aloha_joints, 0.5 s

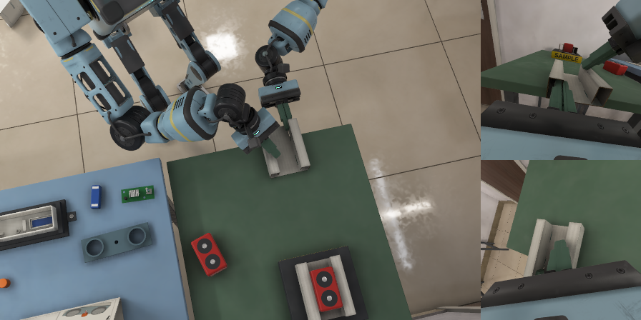R joints 82 5 -42 95 20 -91 -126, 636 -6 56, 61 22 -76, 1 -96 -28, 0. L joints 92 41 -96 112 -44 -53 -74, 590 83 21, 91 -42 0, -42 -91 -3, 1. Torso joints 321. Camera 885 -313 1227, -24 18 -95, 62 78 0
[1.600, 0.720, -1.673, 1.956, -0.765, -0.927, -1.285, 0.01, 1.435, 0.083, -0.740, 1.658, 0.352, -1.581, -2.201, 0.00, 0.321]

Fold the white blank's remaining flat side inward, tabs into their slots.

[1.605, 0.698, -1.666, 1.928, -0.757, -0.918, -1.286, 0.00, 1.478, 0.079, -0.724, 1.676, 0.376, -1.629, -2.196, 0.00, 0.320]
